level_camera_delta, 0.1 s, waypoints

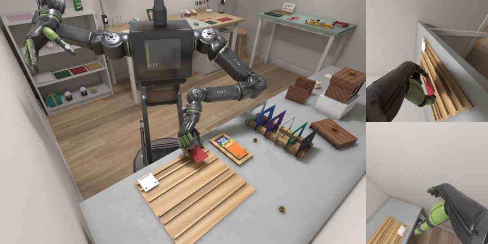R -402 274 646, 57 64 -52, -71 7 -70, 96, tips 15 -12 123, 21 106 124, 4 106 125, -13 107 122, -28 104 102. L 53 631 596, 44 70 -57, 80 0 61, 36, tips 15 -12 124, 15 -82 126, 6 -43 71, -10 -40 63, -21 -40 57. Base. Camera 683, 1 63 77, 100 -1 0

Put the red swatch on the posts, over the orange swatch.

R500500500500501501500 L576500518501500500496t500498500i500501500m500500501r500500501l500500500 B500500500
